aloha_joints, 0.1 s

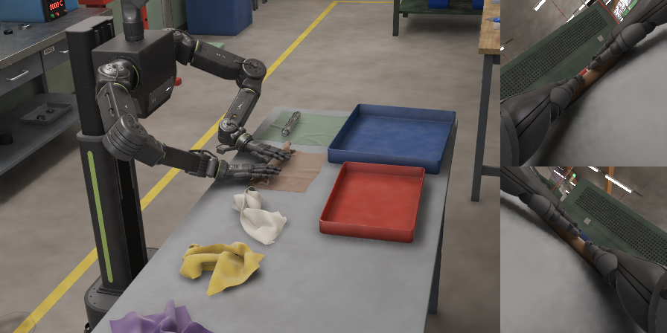R joints 74 60 -119 119 -33 -45 118, 501 -174 790, 49 22 -85, 81 26 53, 25, tips 46 87 62, 22 120 82, 3 129 86, -15 121 82, -34 105 70. L joints 68 19 -110 105 -13 -69 105, 506 -68 791, 49 -22 -84, -80 27 -54, 25, tips 47 -87 63, 23 -120 81, 4 -129 86, -15 -122 82, -33 -103 72. Torso joints 656. Base. Camera 1103 -1980 1757, -30 86 -43, 95 30 -5
[1.182, 0.327, -1.912, 1.836, -0.234, -1.202, 1.837, 0.31, 0.047, -0.087, 0.063, 0.023, -0.120, 0.081, 0.004, -0.129, 0.086, -0.015, -0.122, 0.082, -0.033, -0.103, 0.072, 1.293, 1.055, -2.077, 2.071, -0.582, -0.778, 2.057, 0.31, 0.046, 0.087, 0.062, 0.022, 0.120, 0.082, 0.003, 0.129, 0.086, -0.015, 0.121, 0.082, -0.034, 0.105, 0.070, 0.656, 0.000, 0.000, 0.000]

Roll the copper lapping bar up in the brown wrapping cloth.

[1.186, 0.325, -1.904, 1.798, -0.223, -1.160, 1.844, 0.31, 0.048, -0.087, 0.062, 0.022, -0.120, 0.082, 0.004, -0.128, 0.086, -0.014, -0.122, 0.082, -0.033, -0.100, 0.076, 1.322, 1.029, -2.098, 2.034, -0.576, -0.766, 2.083, 0.31, 0.046, 0.087, 0.063, 0.022, 0.121, 0.081, 0.003, 0.129, 0.085, -0.015, 0.121, 0.081, -0.034, 0.104, 0.071, 0.656, 0.000, 0.000, 0.000]
